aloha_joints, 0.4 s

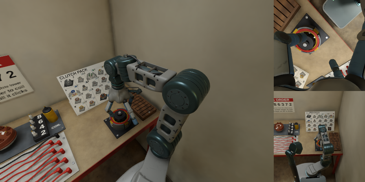R joints 67 -74 -13 116 0 77 -81, 388 -121 1069, 0 0 -100, 3 100 0, 88, tips 0 -54 157, 124 0 138, 0 53 157, -124 0 138. Torso joints 584. Base. Camera 4 107 1566, 57 -51 -64, -66 -75 0
[1.166, -1.284, -0.220, 2.017, -0.004, 1.345, -1.415, 0.55, 0.000, -0.054, 0.157, 0.124, 0.000, 0.138, 0.000, 0.053, 0.157, -0.124, 0.000, 0.138, 0.584, 0.000, 0.000, 0.000]

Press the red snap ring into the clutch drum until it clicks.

done
